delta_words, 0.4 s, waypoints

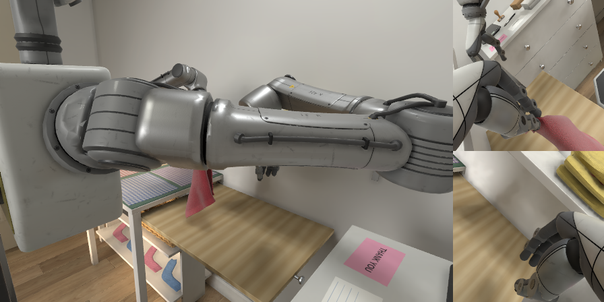R 112 278 712, -1 100 1, 49 0 87, 27, tips 15 29 134, 25 72 135, 7 73 135, -12 73 131. L -78 234 914, 0 100 0, -51 0 86, 0, tips 17 -43 135, 26 -57 136, 4 -53 135, -11 -51 131. Base. Camera 1299, 1 29 96, 100 -2 0

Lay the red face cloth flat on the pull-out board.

R left 24 down 18 away 21 tipaway 6 cw 3 tipleft 9 open 8t499496500i500504500m500504500r500504500 L right 3 up 1 near 6 cw 9t506457476i493525488m501510494r500500500 B500500500
